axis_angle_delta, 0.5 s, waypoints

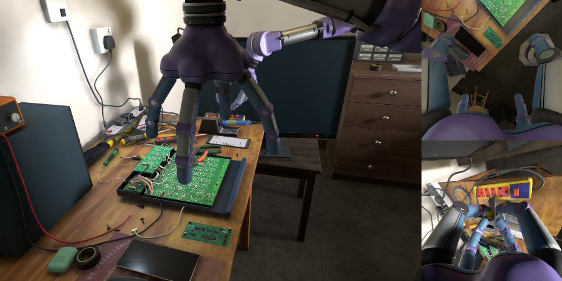R 555 -645 97, 45 -15 -88, -13 96 -23, 32, tips 0 -26 179, 26 0 179, 0 26 179, -25 0 179. L 737 -15 286, 0 0 -100, -47 -88 0, 195, tips 0 110 179, 110 0 179, 0 -110 179, -110 0 179. Camera 805 399 506, -15 -87 -48, -98 18 -3

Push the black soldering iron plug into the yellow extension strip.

right position: -0.3 0.1 -0.4; rotation: -0.10 0.88 0.47 1.1; gripper: 3.1; index: 0.0 0.0 0.0; middle: 0.0 0.0 0.0; ring: -0.1 0.0 0.1
left position: 0.0 0.0 0.0
